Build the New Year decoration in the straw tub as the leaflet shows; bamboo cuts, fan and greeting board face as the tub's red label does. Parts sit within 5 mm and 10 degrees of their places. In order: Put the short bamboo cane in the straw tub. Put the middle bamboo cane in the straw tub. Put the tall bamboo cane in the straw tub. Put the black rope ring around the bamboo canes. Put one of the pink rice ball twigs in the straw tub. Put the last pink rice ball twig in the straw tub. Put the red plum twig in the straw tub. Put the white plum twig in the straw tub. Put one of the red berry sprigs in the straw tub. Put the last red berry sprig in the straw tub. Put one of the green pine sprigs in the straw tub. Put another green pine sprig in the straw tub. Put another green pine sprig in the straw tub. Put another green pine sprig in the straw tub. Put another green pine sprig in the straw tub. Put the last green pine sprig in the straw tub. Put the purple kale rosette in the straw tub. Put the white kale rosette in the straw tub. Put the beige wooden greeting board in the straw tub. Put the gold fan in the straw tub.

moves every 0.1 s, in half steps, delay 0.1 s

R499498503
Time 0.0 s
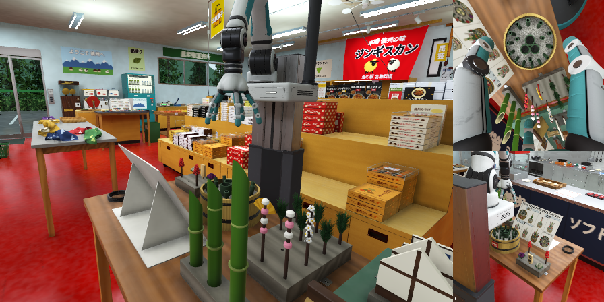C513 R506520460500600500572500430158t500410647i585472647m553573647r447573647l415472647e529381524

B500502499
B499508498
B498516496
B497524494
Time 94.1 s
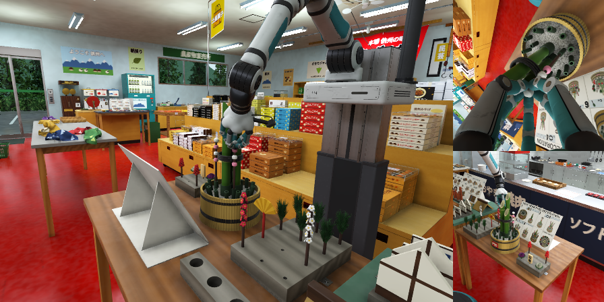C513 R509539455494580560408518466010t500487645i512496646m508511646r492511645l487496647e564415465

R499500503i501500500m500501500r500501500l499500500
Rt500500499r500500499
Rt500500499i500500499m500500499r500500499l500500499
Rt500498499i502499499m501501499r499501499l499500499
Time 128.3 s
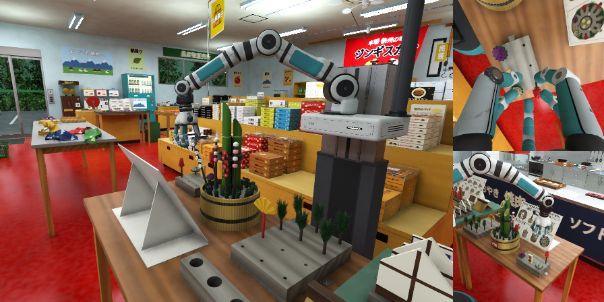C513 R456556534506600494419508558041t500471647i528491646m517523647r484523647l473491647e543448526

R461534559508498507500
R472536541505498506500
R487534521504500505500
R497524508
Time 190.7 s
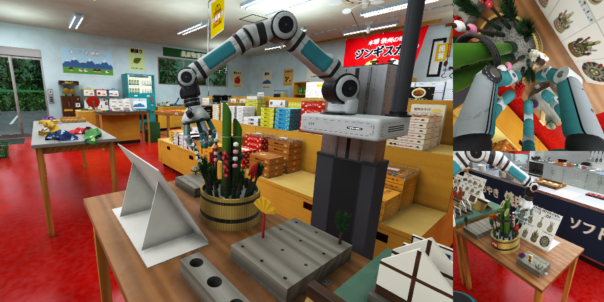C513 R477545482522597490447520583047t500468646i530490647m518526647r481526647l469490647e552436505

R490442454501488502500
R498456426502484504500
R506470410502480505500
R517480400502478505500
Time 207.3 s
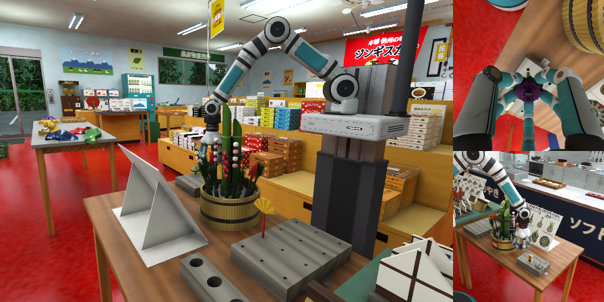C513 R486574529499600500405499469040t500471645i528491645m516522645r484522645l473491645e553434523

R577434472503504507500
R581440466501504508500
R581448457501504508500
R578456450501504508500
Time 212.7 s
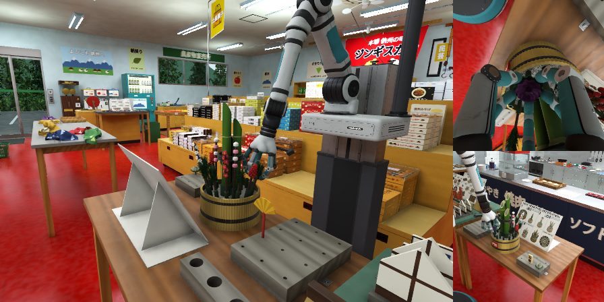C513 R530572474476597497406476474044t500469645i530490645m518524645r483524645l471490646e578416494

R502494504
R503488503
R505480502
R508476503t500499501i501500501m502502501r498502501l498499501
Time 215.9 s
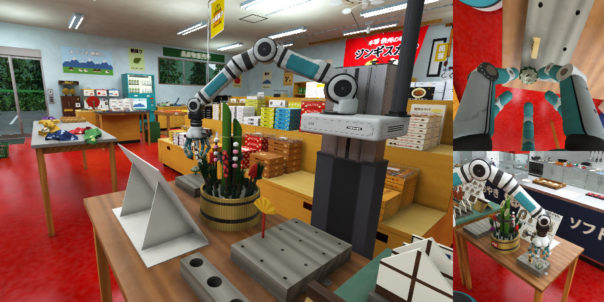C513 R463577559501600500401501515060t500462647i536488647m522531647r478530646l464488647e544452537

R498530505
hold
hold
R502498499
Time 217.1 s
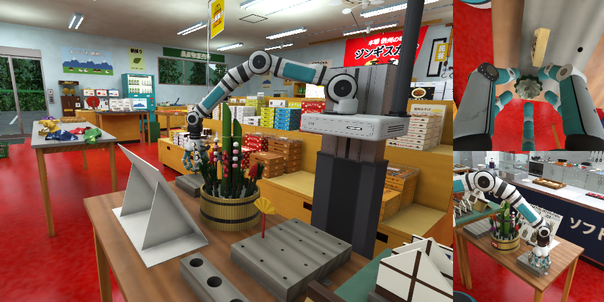C513 R462592560501600500401500515057t500464647i535489647m522530647r479530646l465489647e539464539

R502504499t500503500i498501500m499498500r501498500l502501500
Rt500507497i489504496m493491496r506491496l511503496
Rt500515492i477508488m486481488r514481489l523507488
Rt500524487i466511479m479471479r520472480l534511479
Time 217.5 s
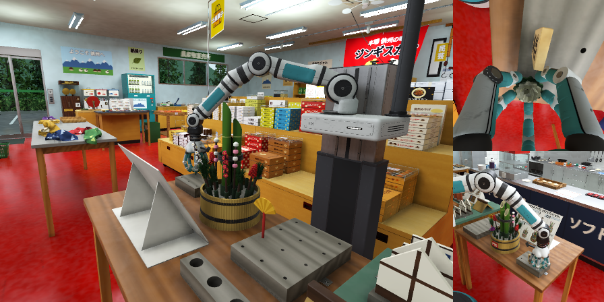C513 R462593560500600500401500515044t500471646i528491646m518525646r482525646l471490646e538466539

Rt500523487i467511478m480472479r520472479l533512478
R504486500r520473480
R504466500t500522488i468511479l532512479
R502446499
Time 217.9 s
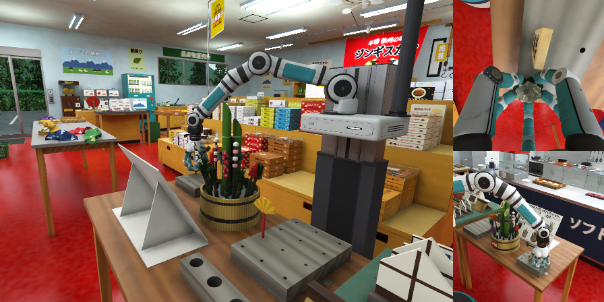C513 R463592560500600500401500515040t500473645i527491646m517523645r483524645l473491645e539465539

R502438499r519473480
R505432498
R515426495
R530422489497500499500
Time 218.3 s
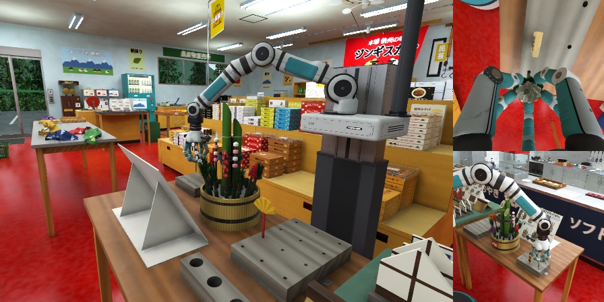C513 R463578559500600500401500515040t500473645i527491646m517523645r483524645l473491646e542456538

R552422479496498500500
R567430463494498501500
R571440448494498501500
R570454436491498500500
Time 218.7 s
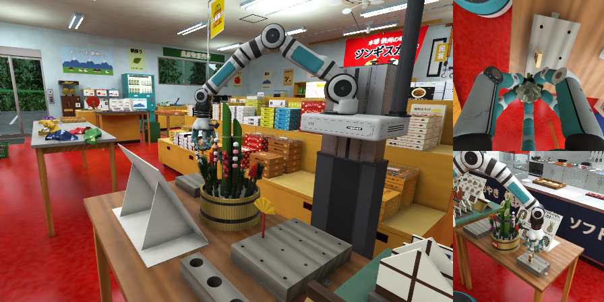C513 R475562553499600497401500514040t500473645i527491646m517523645r483524645l473491646e551439536

R568464428489496500500
R569470423490496502500
R568472421490498502500
R567474420490498502500
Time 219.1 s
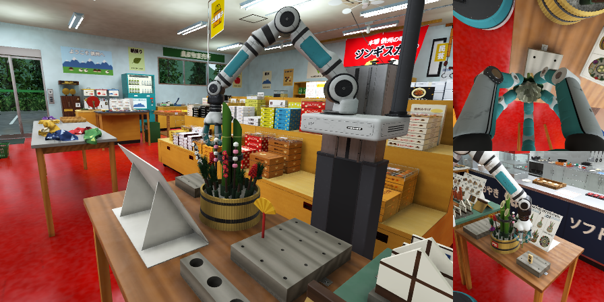C513 R489555537498600490401499512040t500473645i527491646m517523645r483524645l473491646e563425529

R565476420490498502500
R565478420490498502500
R564480419490496502500
R559490417490496502500
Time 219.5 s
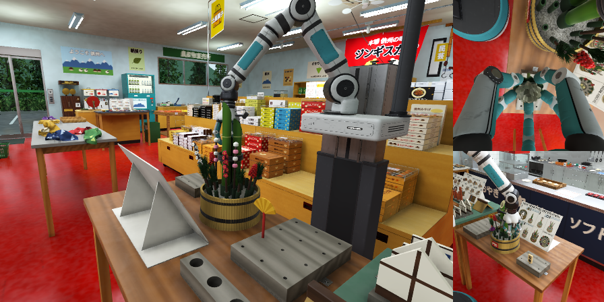C513 R503550519495599484401497510040t500473645i527491646m517523645r483524645l473491646e575415523

R551502413490498502500
R535520423492498501500t500521489i469512479m481472480l531513479
R519538439495498502500
R505546458
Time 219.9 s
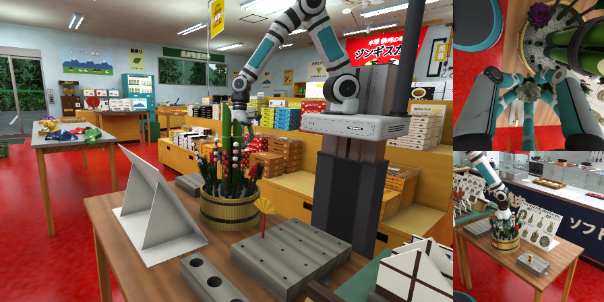C513 R513552501494597478400496509040t500473645i527491646m517523645r483524645l473491645e581412517

R499542478
R499528492
R502510499498500501500
hold
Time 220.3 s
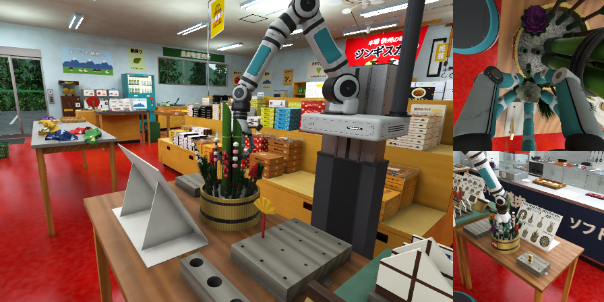C513 R513561496494597478400496508040t500473645i527491646m517523645r483524645l473491645e574415514

hold
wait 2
Rm481472479r518472479
R502498499
hold
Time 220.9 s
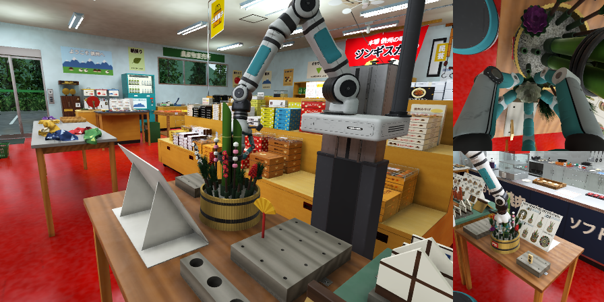C513 R513560497493597477400495509040t500473645i527491646m517523645r483524645l473491645e574415514

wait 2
R503500501
R504504500
R504506500
R502508499
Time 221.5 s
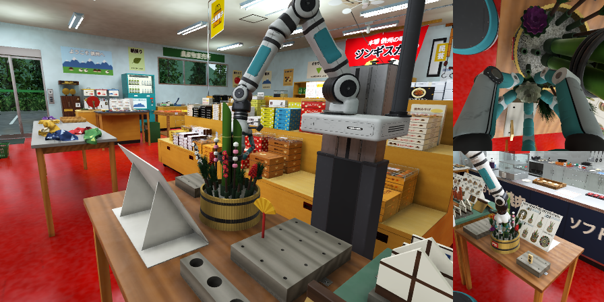C513 R513561496493597477400495509040t500473645i527491646m517523645r483524645l473491645e574415514

R502510499
R502510499
R500508500
R499508498
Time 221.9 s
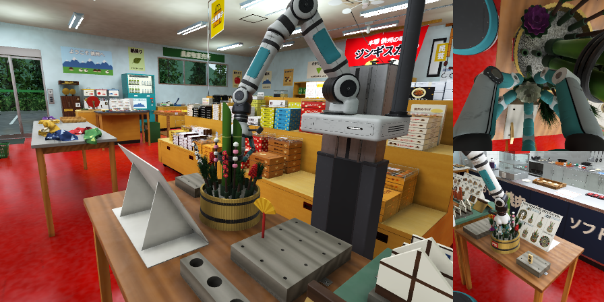C513 R513563496494597477400495509040t500473645i527491646m517523645r483524645l473491645e572417514

R501508497
R502508499
R500508500
R500510500
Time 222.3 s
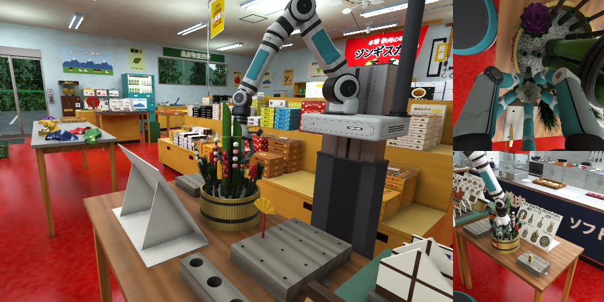C513 R513565495493597477400495508040t500473645i527491646m517523645r483524645l473491645e571418514

R499510498
R499508498
R500508500
R500508500
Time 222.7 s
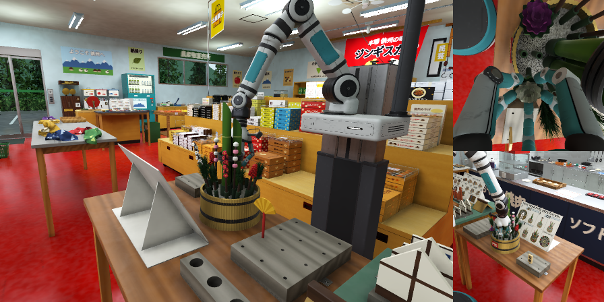C513 R513568495494597477400495508040t500473645i527491646m517523645r483524645l473491645e569419513

R502508499
R501508497
R502508499
R502508499t500520490l531514479
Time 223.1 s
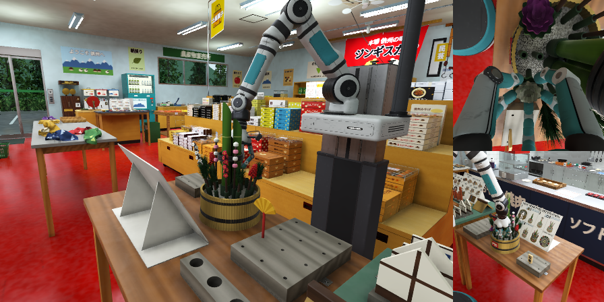C513 R512570494493597477400495509040t500473645i527491646m517523645r483523645l473491645e567421513

R500508500t500510495i483507491m490485491r510484491l517508491
R500504500t500500499i499500500m500499500r500499500l501500500
Rt500499500i501500500m500501500r500501500l499500500
R503498501
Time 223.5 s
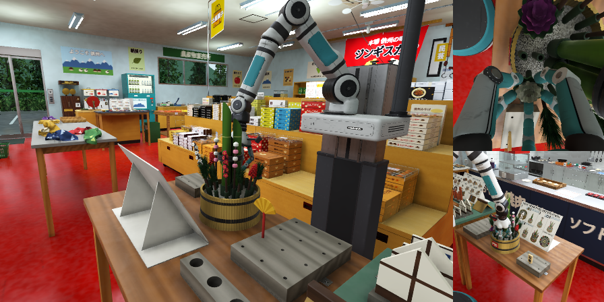C513 R512572494494597477400495508042t500472645i528491646m517524646r483524646l472491646e565422513

Rt500499500m500500499r500500499
Ri500500499l500500499
Ri501500500m501500500r499500500l499500500
R502490504r499500500
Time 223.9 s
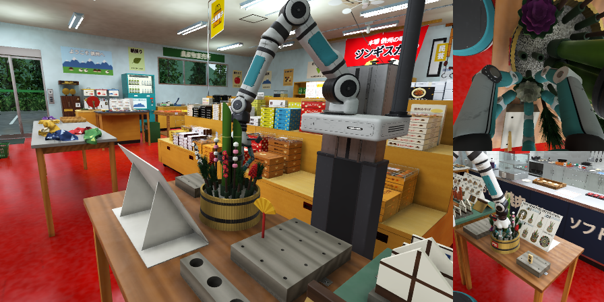C513 R512572494493597477400495509046t500470645i529490646m518525646r482526645l470490646e565422513

R503472507
R505456511t500499500i502499500m501501500r500501500l499500500
R506448513t500497501m501502500r499501500l498499500
R507446515i502499500r499502500
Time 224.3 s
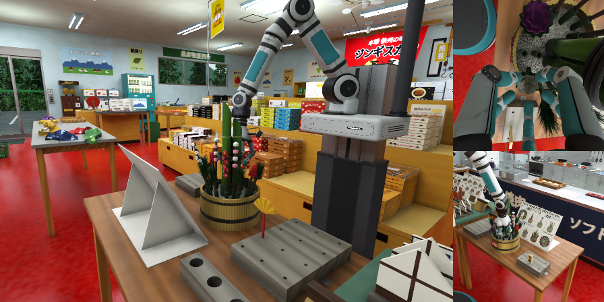C513 R513565496493597477400495509047t500469645i530490646m519526646r481526646l470490646e569419514

R507444515t500497502r499501501
R517458514t500498501i501500501m501501501r499501501l499500501
R536482512
R546500510
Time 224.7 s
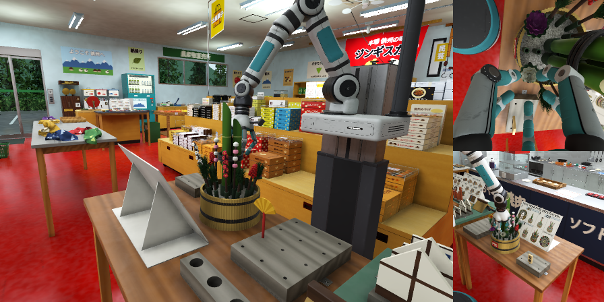C513 R516555498493597477400495509052t500466647i532489646m520528646r480528646l468489646e579413515

R541506508
R527504506
R512500503
R505500502
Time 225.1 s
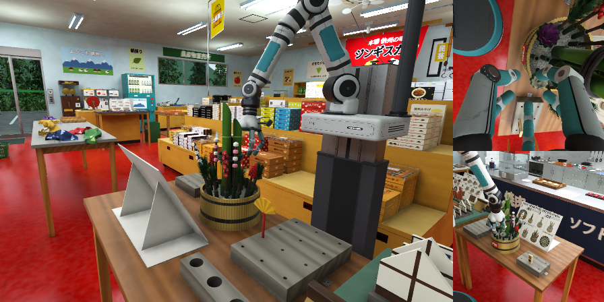C513 R523556500493597477400495509053t500466647i532489647m521528647r480528646l467489647e583411516

R503500501
hold
Rt500497501i505499501m501502501r498502501l496499501
Rt500484504i519494505m509513504r491513504l481494505
Rt500464504i552483499m521529504r480528504l448483499
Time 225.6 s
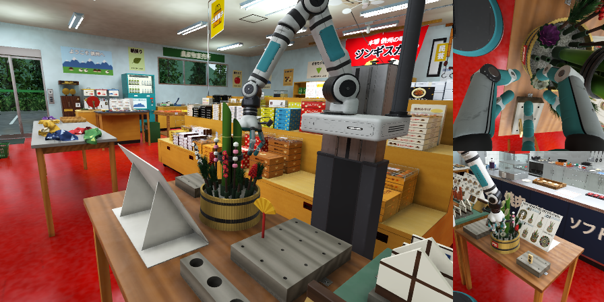C513 R523556500493597477400495509055t500464647i534489647m521529647r479529647l466489647e583410516

Rt500455500i563480491m526535500r472539500l437479491
Rt500462497i556482483m524533496l444482483
Ri536488481m515521495r484522495l464488481
Rt500488497i518494487l482494487
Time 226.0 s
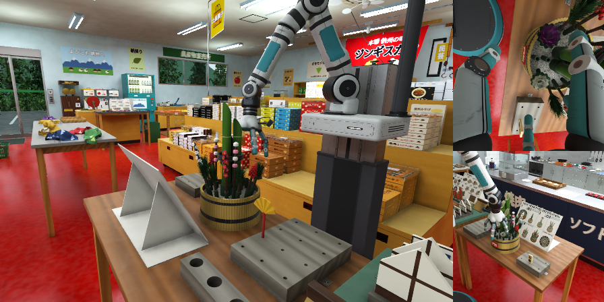C513 R523556500493597477400495509148t500417649i599468640m548566649r452566649l401468640e583411516

Rt500494498i509497492l490497491
Ri504499497
Rt500500499i503499497
R493498503500498500500t500507500m498498500r502497500
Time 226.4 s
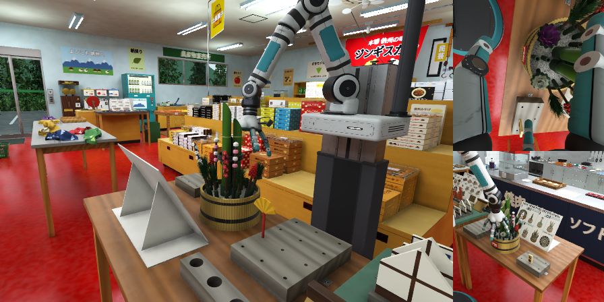C513 R523556500493597477400495509158t500409646i611464631m552572647r447573647l390464632e583411516

R480498509501492502500t500511500m496495500r504494500
R473498512501490502500t500512500m494492500r506492500
R472494510502490504500t500510500m494491500r506492500
R475488507502488504500t500507500m494491499r506492499
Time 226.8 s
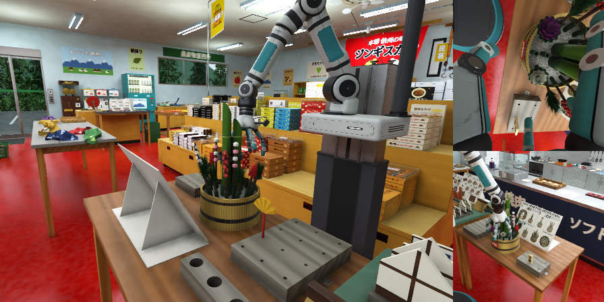C513 R518556501494597477400494503145t500421646i613464629m547566647r452566647l391465633e581412517

R476484506502488504500t500505500m494492499r506491499
R475480507502488504500t500505500m494492500r506491500
R475478507502488504500t500505500m494492500r507491500
R474478510502488504500t500506500m493491500r507491500
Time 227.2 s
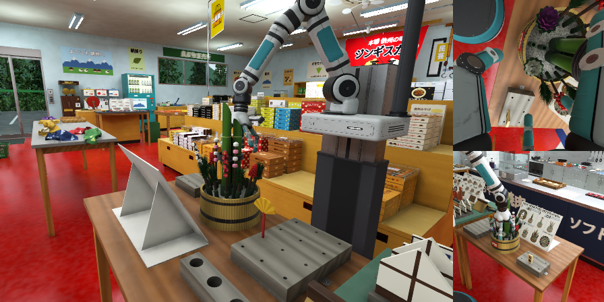C513 R513553503493597478401492493123t500429647i613463629m540556647r459556646l391465633e580412517

R474482516502488504500t500507500m493490500r507491500
R472488521502488504500t500508500m493490500r507491500
R472494526503488501500t500508500m493490500r507490500
R474498529503490501500t500508500m493490500r507490500
